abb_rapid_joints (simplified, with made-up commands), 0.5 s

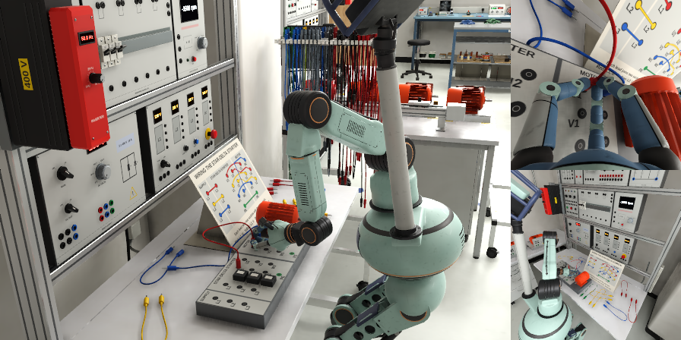R joints -57 47 132 77 -74 82, 340 206 76, 85 -33 -42, -28 -94 18, 4, tips 0 -18 145, 10 3 149, 0 2 145. Torso joints 219. Base. Camera -184 1585 881, 33 -87 -36, -94 -34 -3
MoveAbsJ [-56.9,47.5,131.8,77.1,-74.3,81.8], v10, fine, tool0;
g_MoveTo 4.2;
Set_thumb [0.0,-18.0,144.8];
Set_index [9.8,2.7,149.0];
Set_middle [-0.1,2.1,145.1];
Set_torso [219.0];
Set_base [0.0,0.0,0.0];

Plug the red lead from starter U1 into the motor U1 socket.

MoveAbsJ [-56.6,49.1,131.1,76.5,-74.4,82.7], v20, fine, tool0;
g_MoveTo 26.6;
Set_thumb [0.0,3.7,132.2];
Set_index [-27.3,-15.8,117.4];
Set_middle [25.4,-14.9,119.9];
Set_base [-0.1,-0.1,0.0];
